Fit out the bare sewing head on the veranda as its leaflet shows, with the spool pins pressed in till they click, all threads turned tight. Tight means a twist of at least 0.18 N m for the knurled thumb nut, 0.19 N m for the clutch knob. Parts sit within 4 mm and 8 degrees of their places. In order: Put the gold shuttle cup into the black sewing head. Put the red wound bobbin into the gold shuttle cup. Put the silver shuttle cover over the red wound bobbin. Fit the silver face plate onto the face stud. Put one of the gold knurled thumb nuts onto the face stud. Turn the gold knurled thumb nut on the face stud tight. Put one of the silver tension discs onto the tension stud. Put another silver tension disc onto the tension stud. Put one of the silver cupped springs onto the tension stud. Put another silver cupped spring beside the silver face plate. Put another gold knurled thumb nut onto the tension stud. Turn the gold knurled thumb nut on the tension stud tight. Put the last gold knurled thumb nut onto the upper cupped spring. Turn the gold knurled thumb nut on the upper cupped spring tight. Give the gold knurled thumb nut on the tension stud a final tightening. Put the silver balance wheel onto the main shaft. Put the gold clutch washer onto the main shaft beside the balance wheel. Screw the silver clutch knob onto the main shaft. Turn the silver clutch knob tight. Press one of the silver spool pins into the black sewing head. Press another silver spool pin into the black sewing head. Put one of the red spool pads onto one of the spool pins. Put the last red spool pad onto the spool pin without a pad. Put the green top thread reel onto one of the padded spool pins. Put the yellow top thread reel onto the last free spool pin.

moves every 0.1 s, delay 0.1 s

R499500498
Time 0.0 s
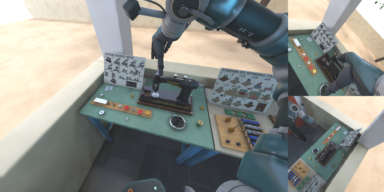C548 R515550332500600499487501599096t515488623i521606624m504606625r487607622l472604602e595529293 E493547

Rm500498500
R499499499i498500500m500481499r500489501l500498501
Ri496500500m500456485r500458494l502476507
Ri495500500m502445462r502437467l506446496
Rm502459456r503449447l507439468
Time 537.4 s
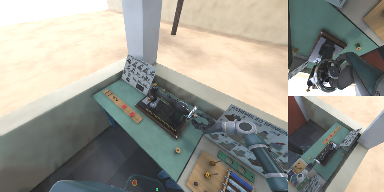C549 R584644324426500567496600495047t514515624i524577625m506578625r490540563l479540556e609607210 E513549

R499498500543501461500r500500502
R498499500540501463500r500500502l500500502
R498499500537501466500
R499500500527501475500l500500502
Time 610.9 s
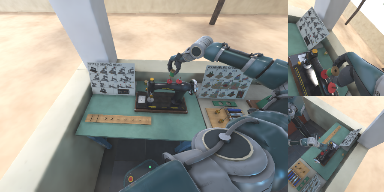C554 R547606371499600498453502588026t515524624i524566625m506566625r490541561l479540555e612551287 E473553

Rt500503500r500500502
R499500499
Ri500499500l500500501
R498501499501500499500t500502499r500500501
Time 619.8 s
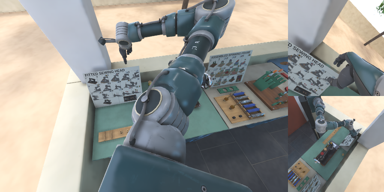C557 R464603382500600499474501596046t515516625i523578626m506578625r490540566l479540559e549533338 E423556

hold
hold
hold
hold
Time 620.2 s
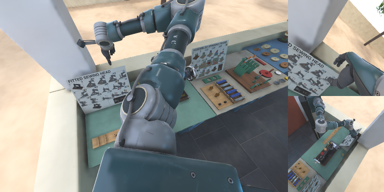C558 R447603377500600499463501593046t515516625i523578626m506578625r490540566l479540559e537533343 E417557

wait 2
R506508502
R513516507500499500500
R523521511500497500500
R530519512500494500500
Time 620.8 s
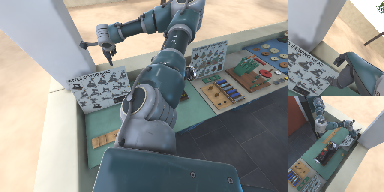C558 R449607379501600499463501593046t515516625i523578626m506578625r490540566l479540559e538532342 E417557

R536512511501492500500
R538504510501490501500
R536505510500490501500
R532511512500490500500
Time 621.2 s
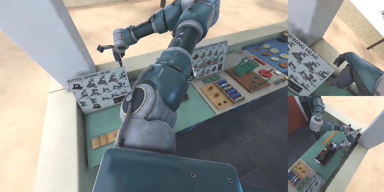C558 R465612384500600500451500587046t515516625i523578626m506578625r490540566l479540559e547524335 E417557

R528523517500491500500
R525534521500492500500
R522541522500493500500
R519544522501494499500
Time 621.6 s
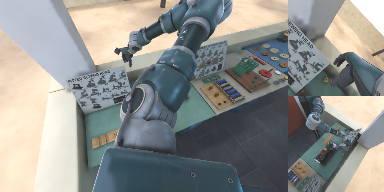C558 R475621391500600499441500581046t515516625i523578626m506578625r490540566l479540559e547524335 E417557

R516545521501495499500
R513547520500495500500
R511548518500496500500
R510549516501497500500
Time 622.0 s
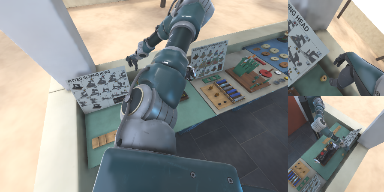C558 R483643402501600499434501575046t515516625i523578626m506578625r490540566l479540559e533533344 E417557

R509549513501497500500
R508550511
R506551508501498500500
R503548506
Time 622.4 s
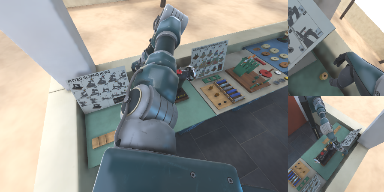C558 R487664407501600499431501573046t515516625i523578626m506578625r490540566l479540559e521549349 E417557

R502539503
R500527500
R500513498
hold
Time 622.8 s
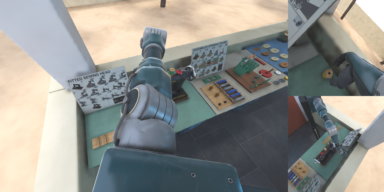C558 R488678409500600500430500572046t515516625i523578626m506578625r490540566l479540559e513559350 E417557

hold
R501500498
hold
hold
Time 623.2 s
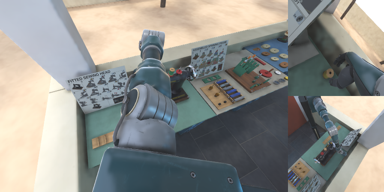C558 R488679409500600500430500572046t515516625i523578626m506578625r490540566l479540559e511561350 E417557

hold
hold
R500498497
hold
R500499497
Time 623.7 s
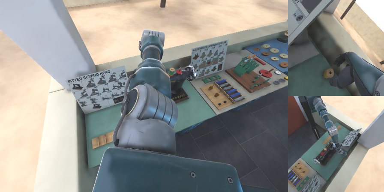C558 R488679409501600500430500572046t515516625i523578626m506578625r490540566l479540559e512560350 E417557

hold
hold
R500508497
R500517497
R500521497
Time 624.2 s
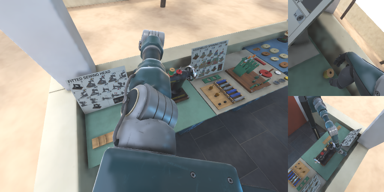C558 R488680409501600500430500572046t515516625i523578626m506578625r490540566l479540559e511562350 E417557

R501518498e492526496
R501511497
hold
R500499498500500500500
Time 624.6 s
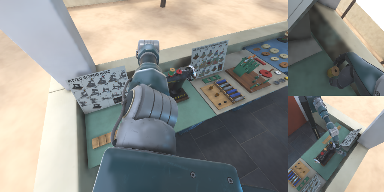C558 R488688408501600500430500572046t515516625i523578626m506578625r490540566l479540559e508570349 E417557

hold
hold
Rt500503500i500497500m500497500
R500498498t500506500i500494500m500495500
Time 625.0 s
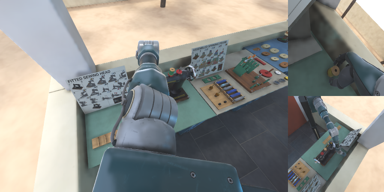C558 R488688408501600500430501572046t515516625i523578626m506577625r490540566l479540559e508570349 E417557

Rm500495500
Rt500505500i500494500m500495500
Rt500505500i500495500m500495500
Rt500505500m500495500
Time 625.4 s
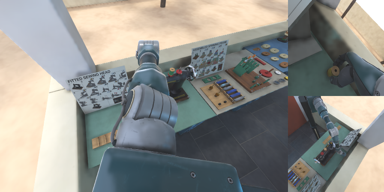C558 R488688408501600500430501572032t515523625i523569626m506570625r490540566l479540559e508570349 E417557

Rt500505499i500497499m500498499
Rt501510498i500494499m500496499r500500498l500500498
Rt501508498m500497499r500500497
Rt501506498l500500497
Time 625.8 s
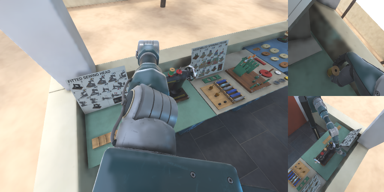C558 R488688408501600500430501572026t515527624i524568626m506567625r490540565l479540558e508570349 E417557

R500497498t501505499r500500497
R500487498t501504499i499496499r500500497l500500498
R501473498500499500500m500499500l500501498
R503457497501497500500t501504500i499497499r499501498
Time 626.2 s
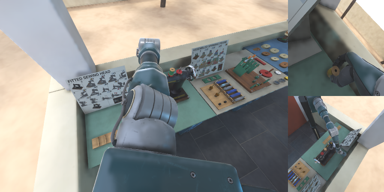C558 R488685408501600500430501572026t515526624i524567626m506567625r491540561l479540555e508568349 E417557

R505448495501495500500
R508443494500491500500r500501500
R512443493500487500500t500503499r500500501l501499501
R516445491500481499500i500498500m500500499
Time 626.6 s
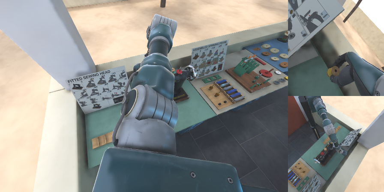C558 R490664408501600501424500565026t515525625i524567625m506567625r490541560l478541554e520549350 E417557

R520449488500475499500t500502500r500500502l500499502
R523457487500472499500m500501500r500500502
R525464487499470499500t501504499i500497499m500499500l500500501
R526470487499470499500t501503499
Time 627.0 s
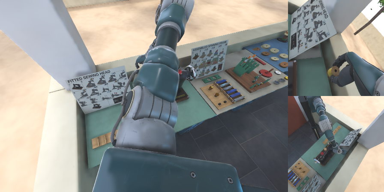C558 R500643403502600503404501529027t515525625i524567626m506567625r490541562l478540556e528530345 E417557

R528473486499470499500m500499500
R530474485500469499500
R532473484500469499500t501505499m500499500
R534471484499470499500t501507499i499497500m500498500r500500498l500500499e505498498
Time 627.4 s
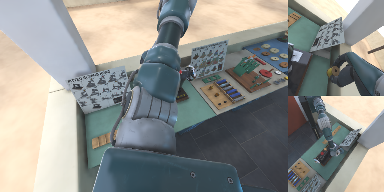C558 R510633398502600504400502491027t515525624i524567625m506567625r490541563l478540556e529527344 E417557

R536470483499470499500l500501498
R538470482499470499500t501506499i499496499r500501497
R540469481499469499500t500504499
R541468480498469499500t500502499i500497499m500499499r499500500l501500500
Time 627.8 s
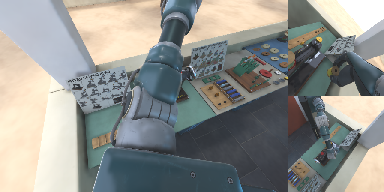C558 R525621392501600504413502451026t515526624i524567626m506567625r490541560l478541555e531523342 E417557

R543467479498470498500t500502500r500499501l501499501
R544467479498471498500r500499502
R545468479498470499500t501505499l500499501
R546472479498470499500
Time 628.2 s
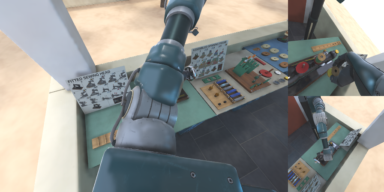C558 R543608384500600502441502419027t515525625i524567625m506566625r490541561l479540555e533518339 E417557

R545477479498471499500t501504499
R538486481498475499500
R529496485499480499500t501505499i499496499m500498500
R519508491499487498500t501506499r500501499l501501499
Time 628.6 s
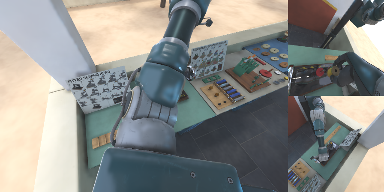C558 R560600377499600500476500403026t515526624i524567626m506567625r490541562l478539556e536513336 E417557

R509513495499493499500r500501498
R502510497500497499500l500501498
Rt500505499
R499499498t500504499
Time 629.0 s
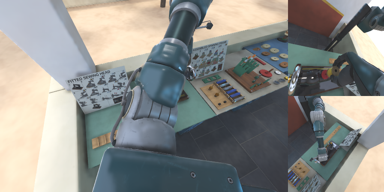C558 R564604375500600500485500401026t516526624i524567625m506566625r490541560l478540554e536514336 E417557

R499499498t500503500i499497500m500499500r500500501l501500501
hold
R498503498r500500502
R497507497t500503499i500498499m500500499l500499501
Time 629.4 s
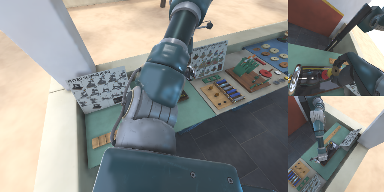C558 R564604375501600500485500401027t515525625i523567626m506566625r490541561l479540555e536514336 E417557

R497508497l500499502
R498507498t500502500r500499502
R499508498
R499511498t501507499i500497499m500498500r500500501
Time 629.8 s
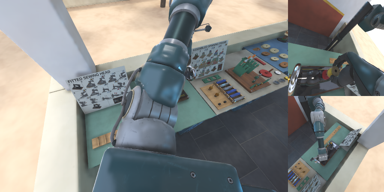C558 R564608375501600500485500401027t515524625i524567625m506567624r490541563l479539557e536516337 E417557

R498515499r500501498l500501499
R498516499t501505499i500497500m500499500l500501498
R498515499t501503499
R499512498500500500500i499497500l501500500
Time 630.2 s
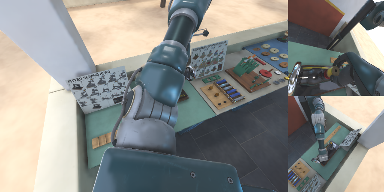C558 R564614375501600500485500401026t515526625i524567626m506567625r490541561l478540555e537519338 E417557

R498507498t500502499r500499501
R499502498t500502500i499498499r500499502l500499502
hold
Rt500504499
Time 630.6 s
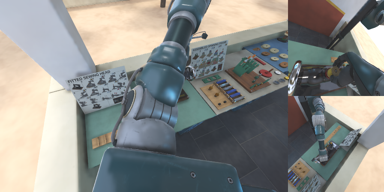C558 R564616375500600500485500401027t515524625i523567625m506566625r490540563l479539557e537521339 E417557

Ri500498500
hold
R497500498t501506499i500497500m500498500r500500499l501500499
Rt501508499i500496499r500501498l501501498
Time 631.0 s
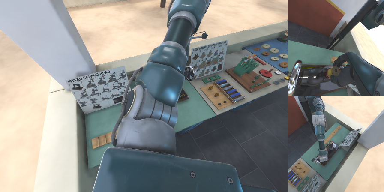C558 R564616375500600500485500401026t515525624i524567626m506566625r490540563l479539557e537521339 E417557

R497500499r500500497
Rt501506499m500498499r499500497l500501498
Rt501504499i499497499m500499499r499501498
Rt500503500i499498500r500501500
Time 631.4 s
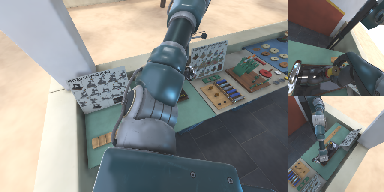C558 R563616375500600500485500401026t515526624i524567626m506566625r490541560l479541555e536521339 E417557

Rt500502500i500499500r500500501
Rt500501500i501500500m500500501
Rt500500499i500501500m500501501r500499500
R499499498t500499500i500502500m500502500
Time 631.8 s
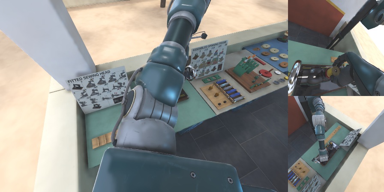C558 R563617375500600500485500401028t515525624i524568626m506567625r490541560l479541554e536521339 E417557

Rt500498500i500502500m500502500
Rt500497500i500503500m500503500
R498494498t500493500i500508500m500508500r500500502l500500502
R498485499t500488500i500513500m500513500l500498503
